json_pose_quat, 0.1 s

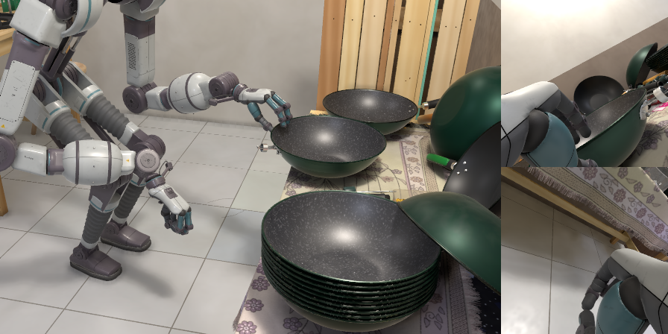R 435 -163 334, 3 -10 -99, 96 -26 5, 0, tips 24 46 133, 27 69 136, 9 56 78. L 662 123 653, 67 -11 -73, -72 12 -68, 35, tips 21 -31 153, 30 -85 155, 6 -86 155. Base. Camera 1251 -1411 1347, -36 81 -46, 91 42 2
{"right": {"position": [0.435, -0.163, 0.334], "rotation": [0.048, 0.793, 0.608, -0.018], "gripper": 0.000, "thumb": [0.024, 0.046, 0.133], "index": [0.027, 0.069, 0.136], "middle": [0.009, 0.056, 0.078]}, "left": {"position": [0.662, 0.123, 0.653], "rotation": [0.236, -0.601, 0.711, -0.278], "gripper": 0.035, "thumb": [0.021, -0.031, 0.153], "index": [0.030, -0.085, 0.155], "middle": [0.006, -0.086, 0.155]}, "base": [0.000, 0.000, 0.000]}

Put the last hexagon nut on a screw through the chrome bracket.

{"right": {"thumb": [0.025, 0.050, 0.131], "index": [0.028, 0.065, 0.133]}, "left": {"position": [0.649, 0.126, 0.676], "rotation": [0.237, -0.600, 0.711, -0.278]}}
